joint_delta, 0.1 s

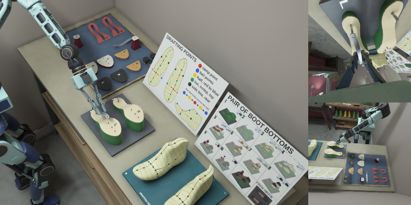R joints -27 55 -65 122 22 10 53, 397 -370 126, 0 -73 -69, 100 0 0, 14. Torso joints 411. Base. Camera 8 -1260 1323, 39 50 -77, 79 -61 1

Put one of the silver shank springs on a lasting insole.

R507504507500506493504486
